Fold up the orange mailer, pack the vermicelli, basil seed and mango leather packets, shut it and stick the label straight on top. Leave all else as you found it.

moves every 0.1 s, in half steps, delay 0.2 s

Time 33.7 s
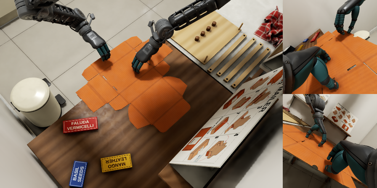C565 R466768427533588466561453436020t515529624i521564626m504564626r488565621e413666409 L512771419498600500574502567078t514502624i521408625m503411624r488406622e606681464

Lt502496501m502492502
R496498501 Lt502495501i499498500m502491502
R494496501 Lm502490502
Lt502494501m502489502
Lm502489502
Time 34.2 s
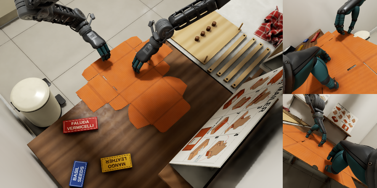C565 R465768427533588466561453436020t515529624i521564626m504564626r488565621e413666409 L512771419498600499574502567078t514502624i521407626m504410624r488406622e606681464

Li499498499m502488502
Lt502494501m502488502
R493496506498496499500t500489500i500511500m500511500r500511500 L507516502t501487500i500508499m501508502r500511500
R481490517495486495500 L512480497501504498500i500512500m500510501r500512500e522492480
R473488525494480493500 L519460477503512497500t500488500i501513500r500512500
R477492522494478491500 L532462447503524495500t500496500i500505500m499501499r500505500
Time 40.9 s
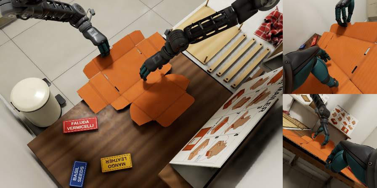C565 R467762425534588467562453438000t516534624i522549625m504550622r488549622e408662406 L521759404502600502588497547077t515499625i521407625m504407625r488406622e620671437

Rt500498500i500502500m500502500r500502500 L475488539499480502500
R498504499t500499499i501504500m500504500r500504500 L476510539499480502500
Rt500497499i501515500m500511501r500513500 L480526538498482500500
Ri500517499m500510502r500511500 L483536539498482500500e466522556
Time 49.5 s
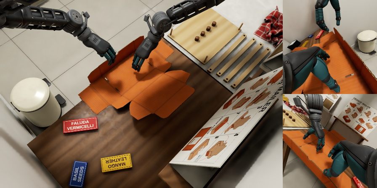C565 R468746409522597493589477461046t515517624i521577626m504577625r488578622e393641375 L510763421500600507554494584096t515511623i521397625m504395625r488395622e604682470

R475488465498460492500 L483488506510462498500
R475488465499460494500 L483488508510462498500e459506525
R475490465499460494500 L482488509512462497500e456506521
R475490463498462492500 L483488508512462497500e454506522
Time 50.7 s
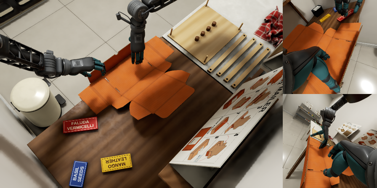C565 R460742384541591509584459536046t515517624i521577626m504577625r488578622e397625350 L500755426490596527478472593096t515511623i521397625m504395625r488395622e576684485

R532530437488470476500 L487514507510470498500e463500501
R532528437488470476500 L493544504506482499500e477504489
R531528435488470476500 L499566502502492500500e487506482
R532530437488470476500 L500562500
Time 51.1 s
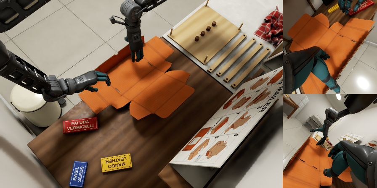C565 R467748371554584512566450556046t515517624i521577626m504577625r488578622e400635350 L497758428485594530459467585096t515511623i521397625m504395625r488395622e568684485

R535534440488472478500 L500542500
R540544451490478484500 L500520500
R549560465493484487500
R559578481
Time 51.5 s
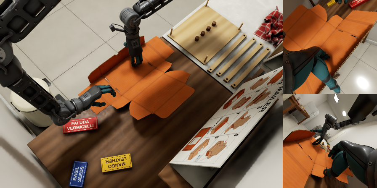C565 R474755360563576517545446571046t515517624i521577626m504577625r488578622e408649349 L497767428485594529458467584096t515512623i521397625m503396625r488395622e567684483

R560580494498498499500 Lm501498501
R539552499 Lm501497501
hold
Lt500498501
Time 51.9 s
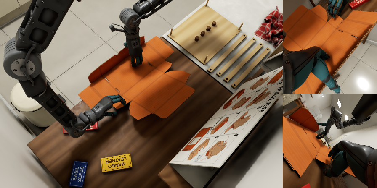C565 R485769357565573518541446574043t514519624i521577626m504577625r488578622e422664351 L497767428485595529458468585096t515512623i521397625m504397625r488395622e566685483

Rt501495501 Lm500496501
R501500506t501494501
R515496527t502493501 Lm500495500
R525488545t501501500i500495500m500495500r500495500 Lm501495500
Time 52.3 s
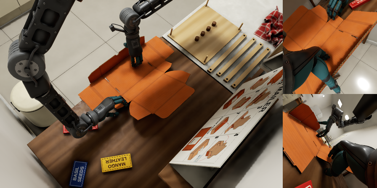C565 R485769357565574518541447574042t514520624i521577626m504577625r488578622e422664351 L497766427485595529457468585096t515512623i521397625m504397626r488395622e566684483

R514470550501502504500t502504500
R497452538500504508500i500494500m500495500r500495500 Lm501494499
R495444538498506517500t500501500i500499500m500499500r500494500 Lt499499500
R511448545499508523500t500506499i500497499m500499500r500495500 Lt499500500
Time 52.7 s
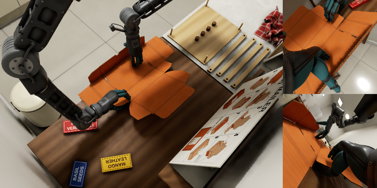C565 R487764365563576516544448573038t515519624i521572626m504573625r488573622e415659351 L497767428486595529457468585096t515510624i521397625m504397626r488395622e566685483

R530460548500508527500t501516497i499492498m500497499 Lt500501500m501493500
R546478544500506527500t501519496i499491498m500496499
R559496541500504525500t502525493i499488497m500494498
R560514535501504520500t501515495i500493498m500496499
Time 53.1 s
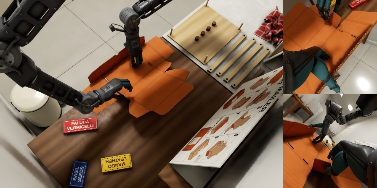C565 R492756375548587513556458571022t516530623i521565624m504570624r488568622e410650349 L497767428486595529457468585096t515511623i521397625m504396625r488395622e566684483

R555534524t501508498i500494499m500494499r500496500 Lm501493499
R545544522503500503500t501508498i500491498r500494500
R526534514t502509498i500489498m500495500r500494500 Lm502492499
Ri500494499m500496500r500496500
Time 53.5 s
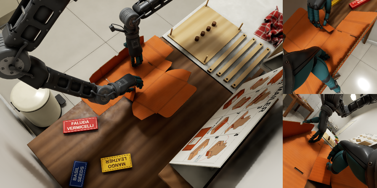C565 R504763381540591513561463570001t516543619i520557623m504563623r488564622e417657348 L497767428486595529457468584096t515511623i521397625m504395625r488395622e566684483

Rt500503500
Rt500506498i500493498m500496499
Rm500496500
Rt500504499i500495499r500494500 Lm501493500
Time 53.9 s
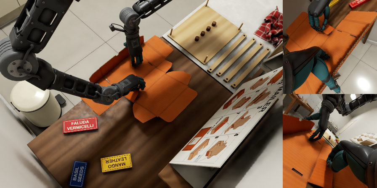C565 R504763381540591513561463570000t516545620i521555623m504559623r488561622e418658348 L497767428486595529457468584096t515511623i521397625m504395625r488395622e566684483

Rt500498501i500497500m500499501
Rt499488505i500505502m500502502r500501500
Rm500503501
Ri500505501m500503501 Lm502492499
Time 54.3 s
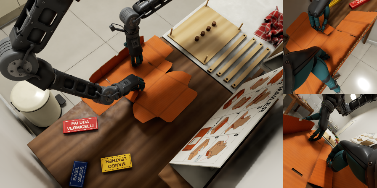C565 R504763381540591513561463570000t516542621i521555624m504559625r488557622e418658348 L497767428486595529457468585096t515511623i521397625m504395625r488395622e566684483

Rt500495501m500501500
L500500498500500500500
Rt500497501m500499500
hold
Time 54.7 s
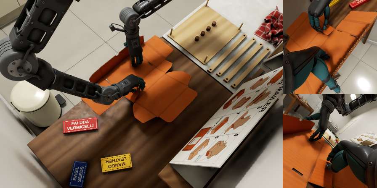C565 R504763380540591513561463570012t515534624i521560625m504561625r488561622e418658348 L497766428486595528457469585096t515511623i521397625m505393625r488395622e566684483

Lm500498500
Lm500499500
Rt500499500 L502504500m499500500
R500500498 L502506501505502503500m500501500
R499500496498500499500 L502510501505504505500m500501500
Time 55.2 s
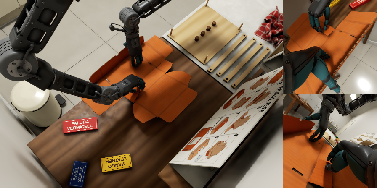C565 R504763380540591513561463570013t515532625i521560625m504560625r488561622e418658348 L497766427486595528457469585096t515511623i521397625m505391625r488395622e566684483

Lm500502501
Rt500500499 Lm500502501
Lm500502501
hold
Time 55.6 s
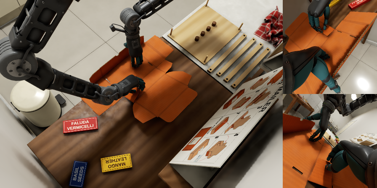C565 R504763380541591512561464570013t515532625i521560625m504560625r488561622e417658348 L497766427485595529458468585096t515512623i521397625m504392624r488395622e567685483

Rt500501500 Lm501503502
hold
R502502501 Lm501504502
Rt499501500 Lm501504502
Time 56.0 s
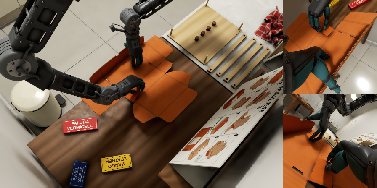C565 R504763380541591512561464570013t515533624i521560625m504560625r488561622e417658348 L497766427485595528458468585096t515512623i521397625m504393625r488395622e567685483

Lt499498500m501504502
hold
Lm501505502
R499498502t500496500i500504500m500504500r500504500
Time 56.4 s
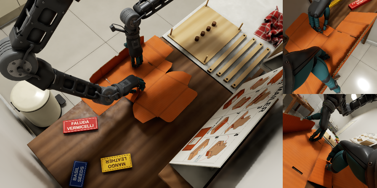C565 R504763380541591512561464570012t515533624i521560625m504560625r488561622e418658348 L497766427485595528458468585096t515510623i521397625m504394625r488395622e567685483

R474478511t500482500i500516500m500516500r500514500 Lt500501500
R439452519t500479500i500516500m500516500r500512500
R411438522t500481500r500512500
R406442519502502500500t500495500
